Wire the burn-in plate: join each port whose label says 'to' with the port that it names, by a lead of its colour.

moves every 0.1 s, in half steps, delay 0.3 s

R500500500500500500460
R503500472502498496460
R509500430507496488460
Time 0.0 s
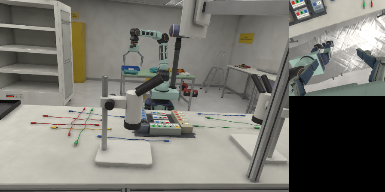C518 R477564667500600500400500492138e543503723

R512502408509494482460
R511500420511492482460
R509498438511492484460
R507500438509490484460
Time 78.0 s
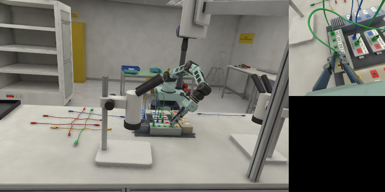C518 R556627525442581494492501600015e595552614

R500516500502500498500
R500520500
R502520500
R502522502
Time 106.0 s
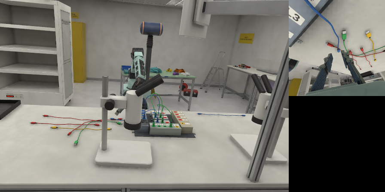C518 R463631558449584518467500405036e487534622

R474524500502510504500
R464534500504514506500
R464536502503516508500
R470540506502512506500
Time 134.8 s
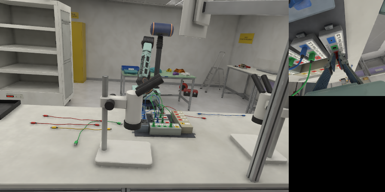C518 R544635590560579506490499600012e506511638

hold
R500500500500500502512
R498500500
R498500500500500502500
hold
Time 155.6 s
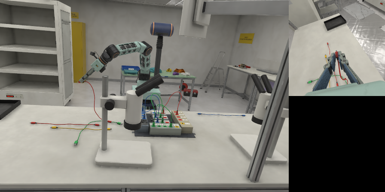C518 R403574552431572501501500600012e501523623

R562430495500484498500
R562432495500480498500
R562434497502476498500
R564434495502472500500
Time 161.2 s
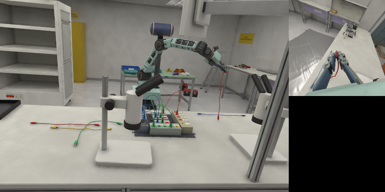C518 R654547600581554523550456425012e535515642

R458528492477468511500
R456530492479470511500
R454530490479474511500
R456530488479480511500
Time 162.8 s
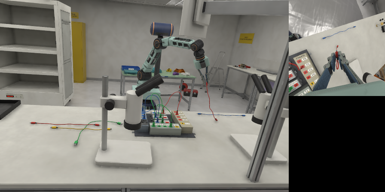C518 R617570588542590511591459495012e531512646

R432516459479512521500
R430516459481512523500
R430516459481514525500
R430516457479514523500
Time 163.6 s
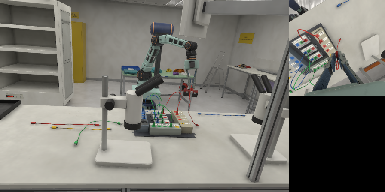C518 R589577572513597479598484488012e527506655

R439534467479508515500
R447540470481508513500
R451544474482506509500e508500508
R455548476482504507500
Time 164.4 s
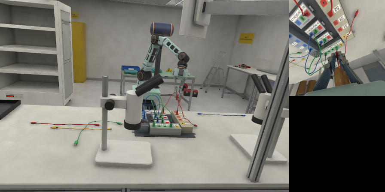C518 R562592555487585449597500476012e526505660

R484586501498484500500
R482584501500478500500
R478578503500472500500
R474570501500468500500
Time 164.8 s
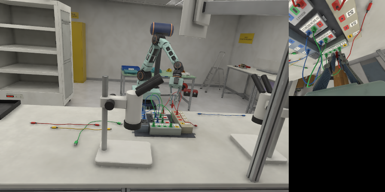C518 R556608553487580442598501480012e529506658

R480548501500472500500
R488526501500482500500
R496512502500490500500
hold
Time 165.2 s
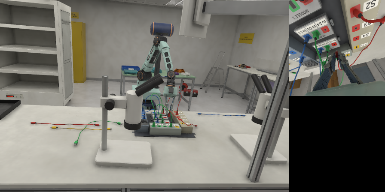C518 R551625553499580440600501499012e532508654

hold
hold
hold
R500508500
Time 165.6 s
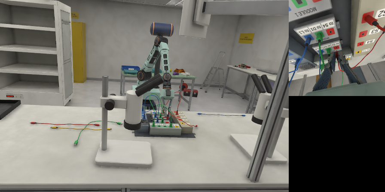C518 R550629554505580440600500509012e533509653

R500518502498502500500
R502516500494500502500
R508498498490498502500
R508492498492500500500
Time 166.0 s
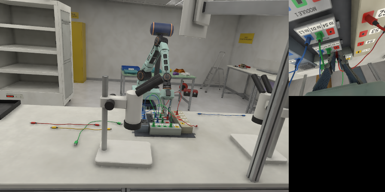C518 R550629554505580440600500509012e534510653

R502498498496500500500e537516516
R500506498e528514505
R500510498e520514501
R500510500e516512499
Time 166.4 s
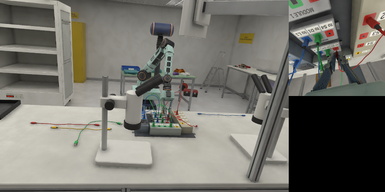C518 R551631554505578437600500509012e549514658

R500512500e516512499
R500510500e516512499
R500514500e516512499
R500518500e512510495
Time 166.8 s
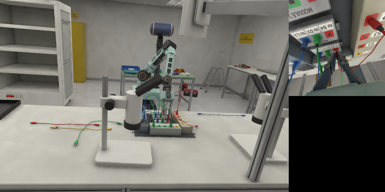C518 R551633554505577437600500509012e553517659

R500522500e508510490
R500526500e507512488
R500530500e509514486
R500536500e511516484
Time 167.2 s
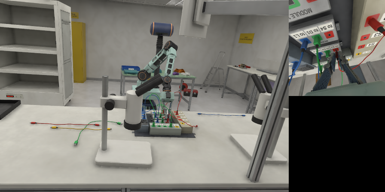C518 R551634554505577436600500509012e557519660

R500504496502500500500e492494498
R500504500506500502500e478486493
Re479488487
hold
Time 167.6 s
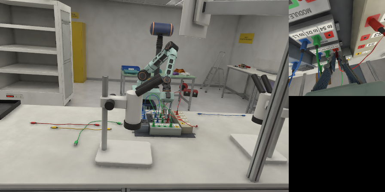C518 R551634554506575434600500508012e559521660

R498506502500500500500
hold
hold
R498506502504500502500
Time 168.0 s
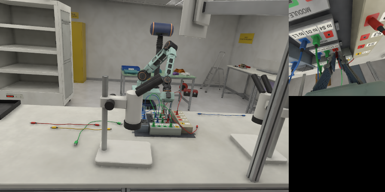C518 R551634553506577436600500509012e556519660

hold
R498508502
R496508504
hold
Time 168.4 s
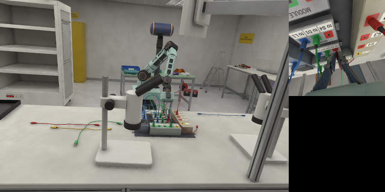C518 R551634553506577436600500509012e556519659

R498508504
hold
hold
R500510504
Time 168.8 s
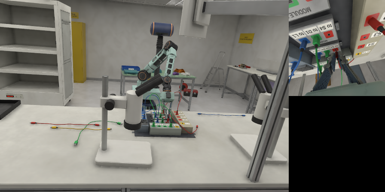C518 R551634553506577436600500509012e556519659

R500508502
R498508502
hold
R496510500
R496508502
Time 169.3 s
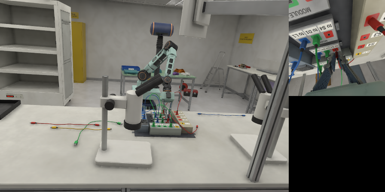C518 R551634553505577436600500509012e556519659

R494508502
hold
R494508504
R492508506
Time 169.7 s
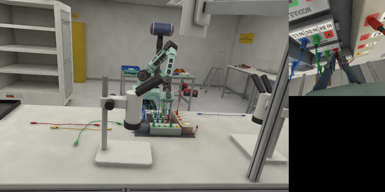C518 R551634553506577436600500509012e556519659

R494508506
R498508506
hold
R502508504
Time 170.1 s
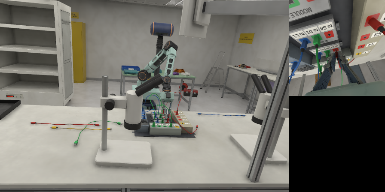C518 R551634554506577436600500509012e556519660

hold
R500506500
R500508500
R500508500500502500500
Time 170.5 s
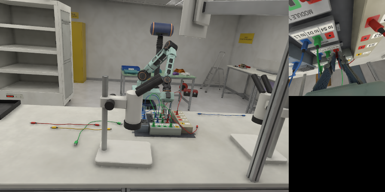C518 R550634554505577436600500508012e556519660

R500510500
R500510500502502502500
R500512500
R500514502
R500516502
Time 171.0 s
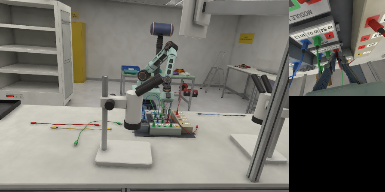C518 R550634554505576436600500508012e557519660

R500516500504500502500
R500514500
R500518500
R500520502502500502500
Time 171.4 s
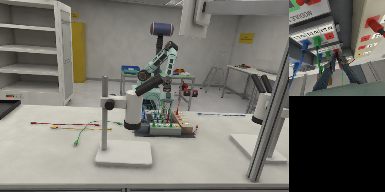C518 R550635554504577436600501507012e558520660

R500522502
R498524500
R498526500504500502500
R498526502502500502500
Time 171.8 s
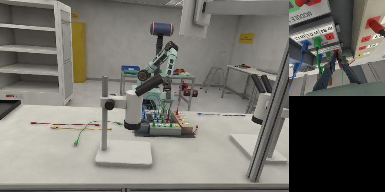C518 R550635554503576436600501507012e559520660

R498522502
R498522502502500504500
R498524502
R500526502502500502500
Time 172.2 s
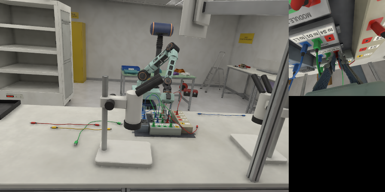C518 R550636554503576435600501507012e562523661

R500528500
R500528500504500502500
R500528500504500502500
R500528500502498502500
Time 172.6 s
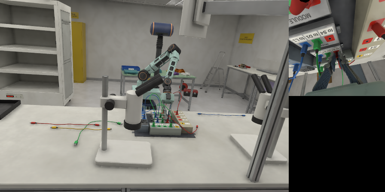C518 R550636555503574433600502507012e566526663

R500530500502498502500
R500528500502500502500
R500528500502500502500
R500528500502498502500
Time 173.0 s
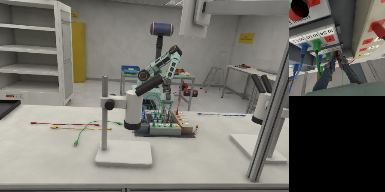C518 R550637555503572431600502507012e569529665

R502528500502498502500
R502528500502500502500
R502528500502500502500
R502528498502498502500
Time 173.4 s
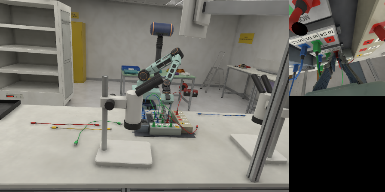C518 R550637555504570429600501507012e574534667

R502528498502498502500
R502528498502500502500
R502528498504500502500
hold
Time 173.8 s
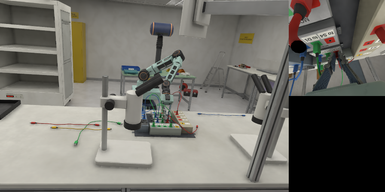C518 R550637555504567426600501507012e578538669

hold
R502504496500500500500
hold
hold
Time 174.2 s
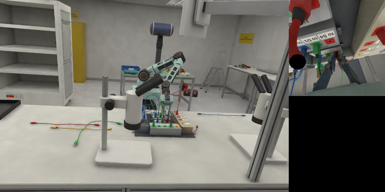C518 R550638555504565424600501506012e580541670

hold
hold
R500502498
hold
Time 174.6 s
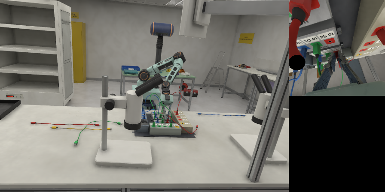C518 R550638555504565424600501506012e580541671

hold
hold
R500500500
hold
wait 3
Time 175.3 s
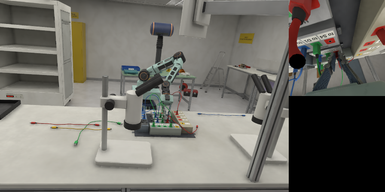C518 R550638555504565424600501506012e580541671

R500500500500500500511
hold
hold
hold
hold
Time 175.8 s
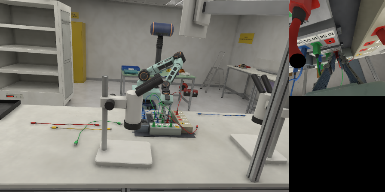C518 R550638555504565424600501506014e580541671

hold
hold
hold
R500502500
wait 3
R499462518506502502500
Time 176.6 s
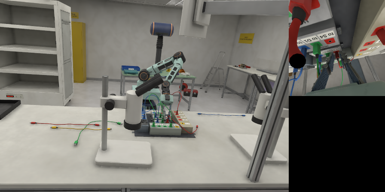C518 R550638555504565424600501506024e580541671

R499426532510506504500
R497418528512508505500
R497432512514508507500
R498436502514508507500
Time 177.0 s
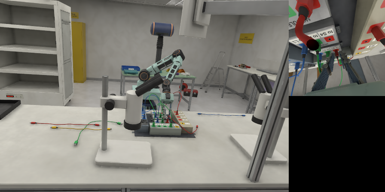C518 R550633557503567426600502505024e577536672

R496426500514506505500e337418469
R498404500518508505500e345440475
R500388502524512507500e386464489
R504384504526520509500e452488496
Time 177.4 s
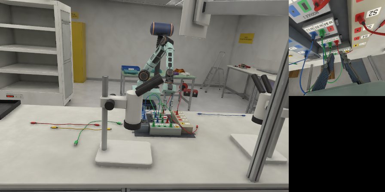C518 R550617560496573432600507501024e548510673

R510396508520532509500e504502494
R510428508500548508500
R506452508480562507500
R506468508472564505500
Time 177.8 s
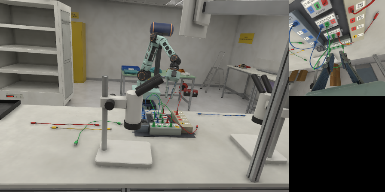C518 R550592560485582445599512491024e524502670

R504472506474562503513
R502474506478558499500
R500476508482556497500
R500476510486558497500
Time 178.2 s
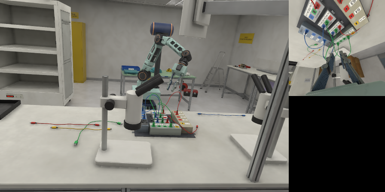C518 R551581562458575448585511448024e534505669

R498478510490560496500e564546463
R497482512492560494500e556548458
R493482518492560494500
R491488522488556489500
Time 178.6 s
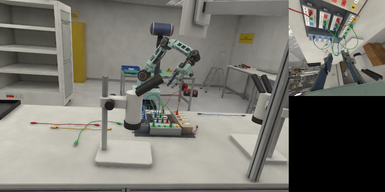C518 R550575564440571463554502416037e548512665

R489494522485552485500
R487496525481552483500
R487498525481556481500
R489500524485562477500
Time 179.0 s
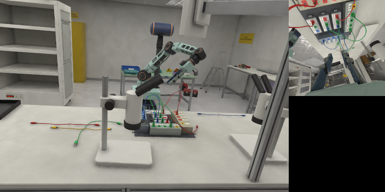C518 R549572568434574485513492401037e556520656

R487502523487568473500
R485504523489570469500e477496475
R483504523491576468500
R483508523495580468500
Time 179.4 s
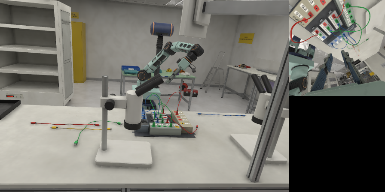C518 R547571573441581501474482405037e555521652

R483514521501584470500
R483518519507588472500
R485520515515584479500e472506465
R488526509523580485500
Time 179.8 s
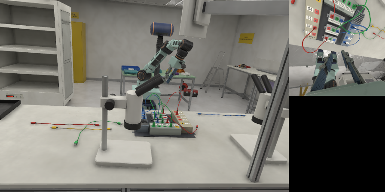C518 R543573578473593525418491443037e548519647

R492530500525576489500e464512454
R497526484520574493500e448502460
R501518474514562495500e449500468
R505510476510536500500e471510471
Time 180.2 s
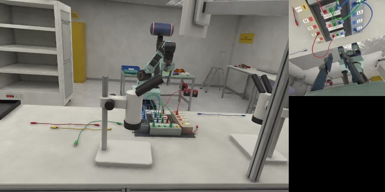C518 R540578581507590543400507502037e541520639

R507506480510516502500e481520467
R509506482512508505500e466516464
R505508482512506505500e444512463
R503504482512506503500e430512463
